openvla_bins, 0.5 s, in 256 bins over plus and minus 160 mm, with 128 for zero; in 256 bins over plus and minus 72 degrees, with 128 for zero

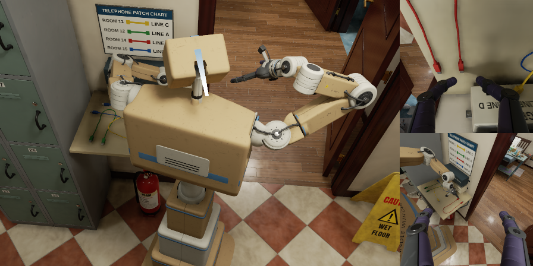R 182 -230 1288, -48 -10 87, 77 -53 36, 126, tips 0 -74 146, 0 74 147. L -162 -124 1854, -1 33 94, -100 -8 2, 36, tips 0 27 146, 0 -26 146. Base. Camera 1383, 4 -67 -74

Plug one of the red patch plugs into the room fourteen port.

128 128 128 128 128 128 255 128 128 128 128 128 128 134 142 141 129 128 128 73 128 128 128 128 128 128 128 128 128
